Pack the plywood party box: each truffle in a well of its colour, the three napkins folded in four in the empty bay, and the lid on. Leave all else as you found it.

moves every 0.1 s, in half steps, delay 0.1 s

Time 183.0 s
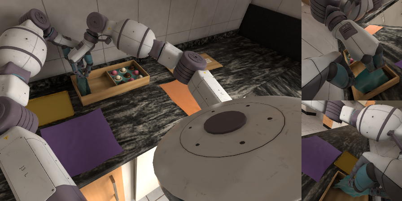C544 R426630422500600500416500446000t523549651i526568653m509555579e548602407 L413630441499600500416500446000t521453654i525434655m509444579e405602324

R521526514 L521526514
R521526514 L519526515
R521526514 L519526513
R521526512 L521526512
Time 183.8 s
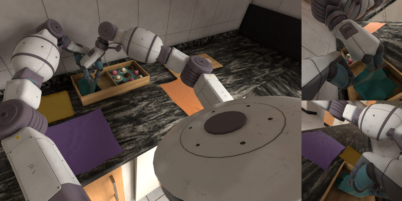C544 R435641427500600500416500446000t523549651i526568653m509555579e558609411 L422641447500600500416500446000t521453654i525434655m509444579e408609328

R523528514 L521526512e505508507
R521528512 L521526514e508510509
R521526512 L519528515
R519524515 L519526515
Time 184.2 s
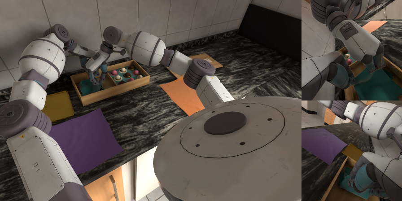C544 R439647430500600500416500446000t523549651i526568653m509555579e562613412 L427647450499600500416500446000t521453654i525434655m509444579e410611330

R519524513 L518524511
R514520509 L516518509
R511514506 L509514506
R509510504 L507510505
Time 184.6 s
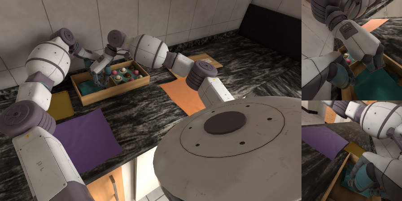C544 R443651433500600500416500446000t523549651i526568653m509555579e566615413 L430652452500600500416500446000t521453654i525434655m509444579e412613332

L505506503
L502502502
hold
hold
R507500507 L509500506
